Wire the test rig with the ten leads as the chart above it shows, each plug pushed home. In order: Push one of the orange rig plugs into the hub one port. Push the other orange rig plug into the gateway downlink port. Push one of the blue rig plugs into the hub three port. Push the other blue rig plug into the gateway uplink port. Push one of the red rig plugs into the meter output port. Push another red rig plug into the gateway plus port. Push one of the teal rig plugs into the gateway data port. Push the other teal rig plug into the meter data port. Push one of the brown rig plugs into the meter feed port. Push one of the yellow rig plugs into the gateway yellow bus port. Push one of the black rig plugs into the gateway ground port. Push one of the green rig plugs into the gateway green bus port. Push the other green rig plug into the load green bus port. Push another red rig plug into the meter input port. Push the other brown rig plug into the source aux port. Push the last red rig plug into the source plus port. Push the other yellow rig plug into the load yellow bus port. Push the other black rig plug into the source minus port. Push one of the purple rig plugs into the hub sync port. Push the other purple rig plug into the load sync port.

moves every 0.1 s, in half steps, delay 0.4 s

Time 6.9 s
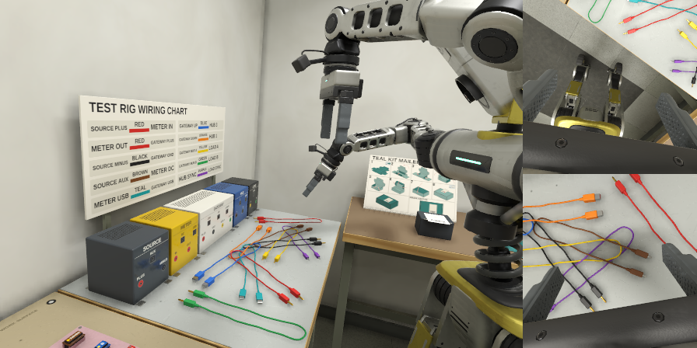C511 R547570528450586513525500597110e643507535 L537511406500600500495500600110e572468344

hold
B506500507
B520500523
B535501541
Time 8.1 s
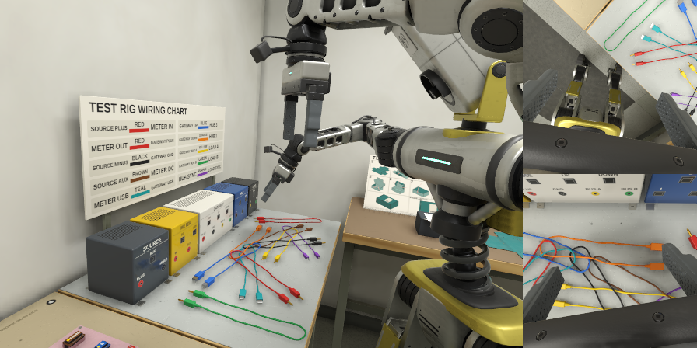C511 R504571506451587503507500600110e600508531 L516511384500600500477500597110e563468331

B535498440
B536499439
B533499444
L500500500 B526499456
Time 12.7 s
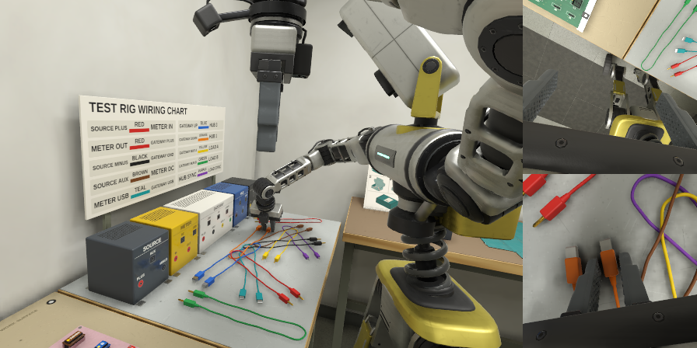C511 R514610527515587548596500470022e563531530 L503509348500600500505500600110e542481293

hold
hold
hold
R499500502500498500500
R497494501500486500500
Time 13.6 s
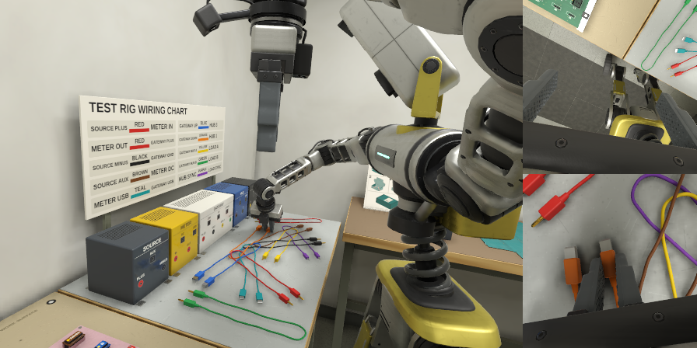C511 R513611527515587548596500471014e563531530 L503509348500600500505500600110e542481293

R491472500500434500500
R489472499500434500500
R489472499500434500500
R487474500500434500500
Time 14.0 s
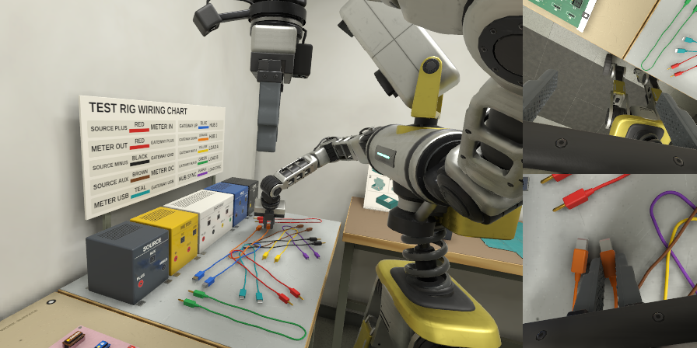C511 R512607527499587550600500502014e569528532 L503509348500600500505500600110e542481293

R482476500500434500500
R477486502500434500500
R471496504500434500500
R460506510500442500500
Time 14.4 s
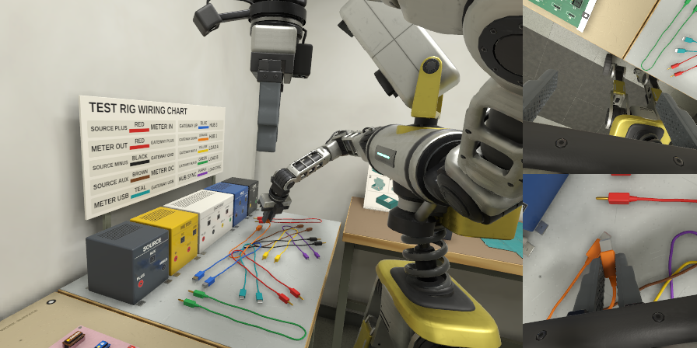C511 R510600527475587543587500550014e580520534 L503509348500600500505500600110e542481293

R449510514502456501500
R441514517500474500500
R440514520
R451510519
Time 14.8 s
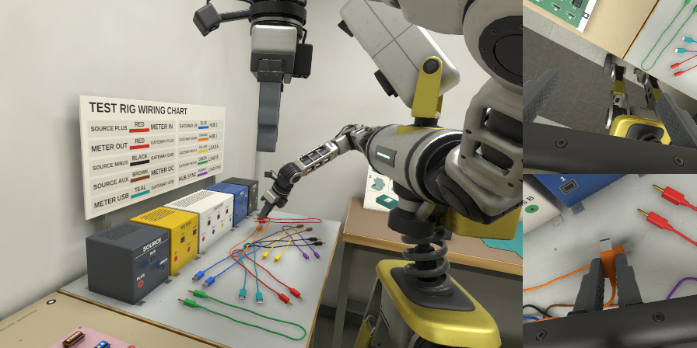C511 R505597527457587526552500585014e588515534 L503509348500600500505500600110e542481293

R468508512
R484502506502500501500
R495500502
hold
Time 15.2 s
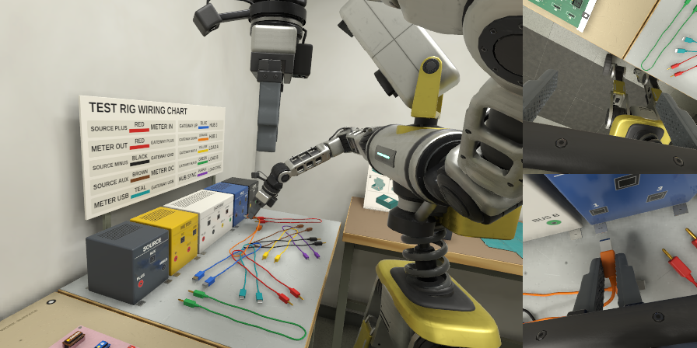C511 R493600531453587516533500594014e582519534 L503509348500600500505500600110e542481293

hold
hold
R497500501499500497500
R493500501498500495500
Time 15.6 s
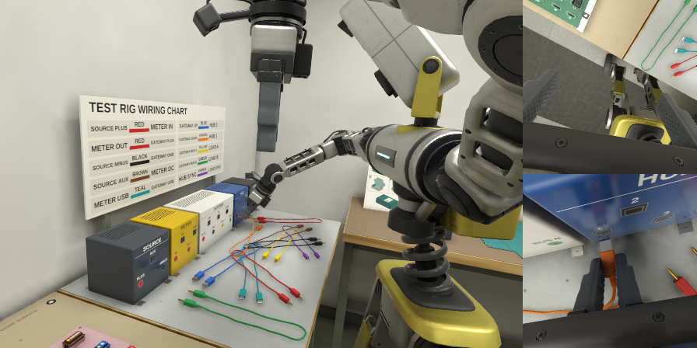C511 R488601533453586517533500594014e578521534 L503509348500600500505500600110e542481293

R486500502
R482500505
R479500508
R476500509
R471502511500500500500 L499500502
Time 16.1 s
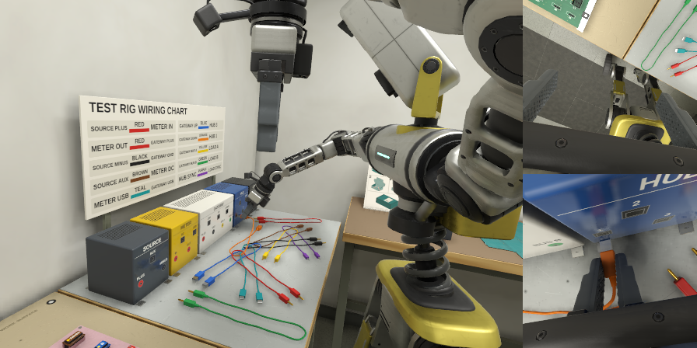C511 R488601533454587516533500594014e577522534 L503509348500600500505500600110e542481293

R468502512
R473502510
R479500508
R489500504
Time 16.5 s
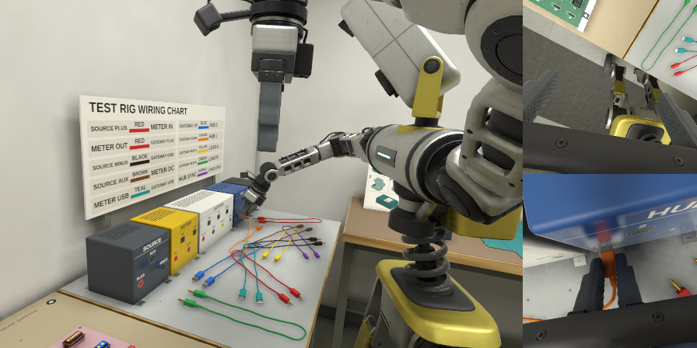C511 R484601534455588516533500594014e574524533 L504509348500600500505500600110e542481293

R500500500
R503500499
hold
hold
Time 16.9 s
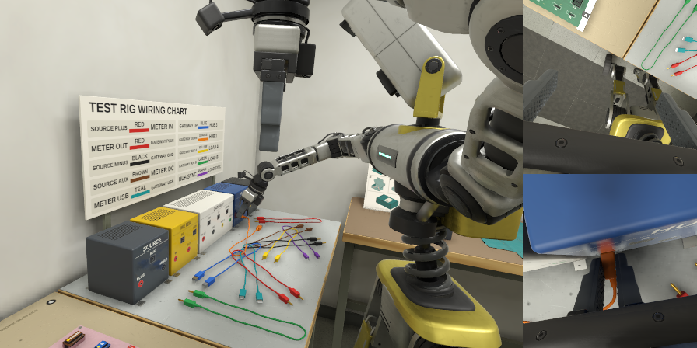C511 R483601534457589515533500594014e573525533 L504509348500600500506500600110e542481293

R501500498500500500510
R501500498500500500505
hold
R502500501
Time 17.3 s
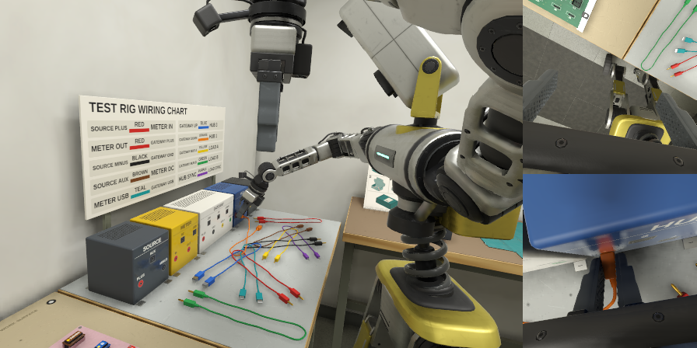C511 R483601534455588516533500594014e574524533 L503509348500600500505500600110e542481293

R502496501
R507478499
R511454496
R517432492
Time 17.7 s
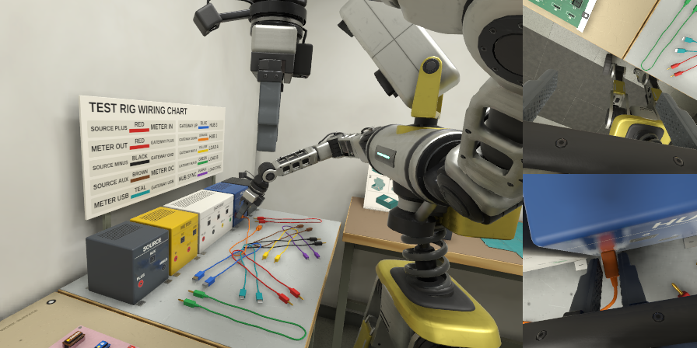C511 R483601534455588516533500594019e574524533 L503509348500600500505500600110e542481293

R521422488500504500500
R521440483500524500500
R518466480500546500500
R515488478500558500500
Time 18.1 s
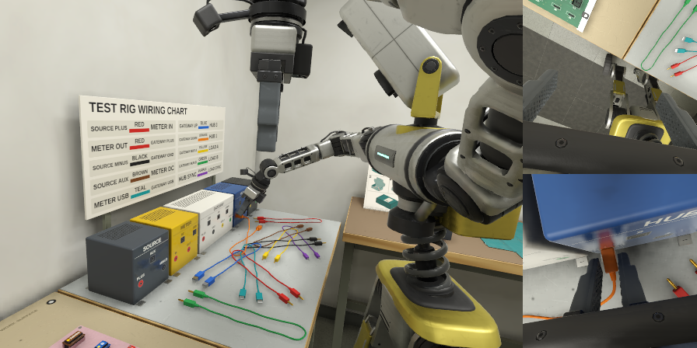C511 R485596534455588516533500594019e576522534 L503509348500600500505500600110e542481293

R514498480502562501500
R516504481502564501500
R516508479501566503500
R516512479499566502500
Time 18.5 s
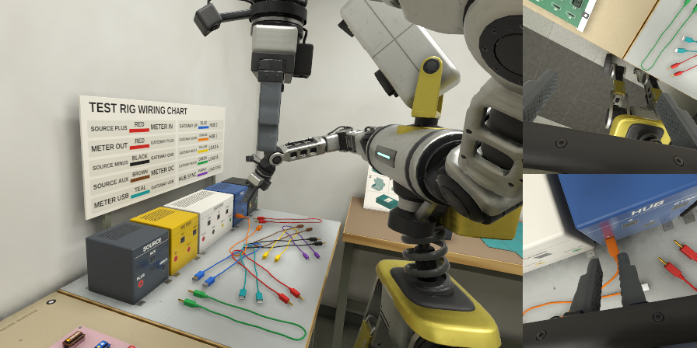C511 R489583530458588523549500587019e580519534 L504509348500600500505500600110e542481293

R517516482500564500500e449522487
R518518484501564498500e450520485
R518520486502564501500
R517524488502562501500
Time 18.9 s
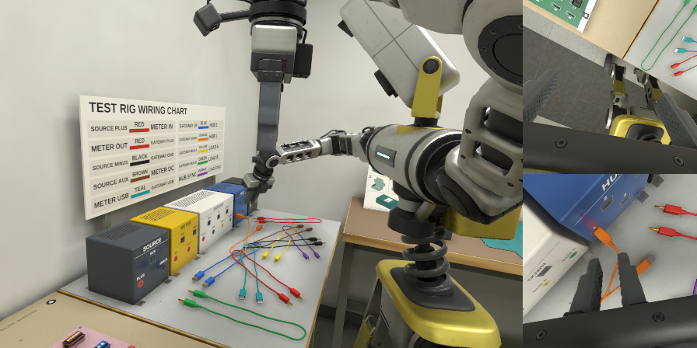C511 R493584526473587541584500555019e572523533 L503509348500600500505500600110e542481293

R516524490500558500500
R514520493500550500500
R511516496500540500500
R508512497500528500500
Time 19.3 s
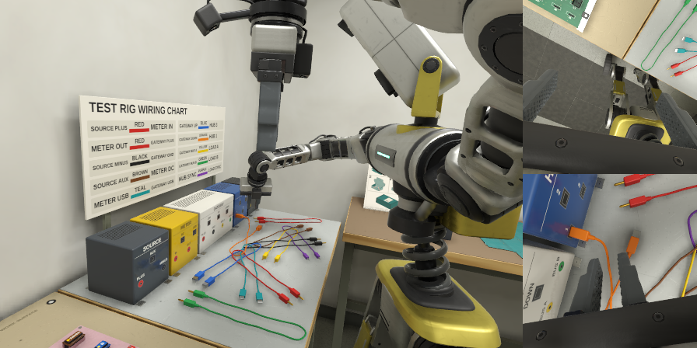C511 R497588522498587550600500504019e559530529 L503509348500600500505500600110e542481293

R505510498500518500500
R503506499500510500500
hold
hold
